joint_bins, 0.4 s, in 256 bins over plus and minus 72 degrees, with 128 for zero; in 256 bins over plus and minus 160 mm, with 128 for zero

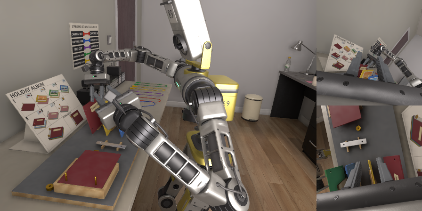R joints 107 41 -101 89 -58 74 -32, 482 -117 208, -3 43 -90, 97 -20 -13, 35. L joints -10 49 36 127 -48 48 -23, 378 262 353, 56 -80 21, -80 -45 39, 35. Torso joints 430. Base. Camera 262 888 545, -7 -94 -34, -100 6 4

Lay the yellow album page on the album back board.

121 128 123 124 134 126 122 82 119 100 114 127 134 130 114 80 128 128 128 128
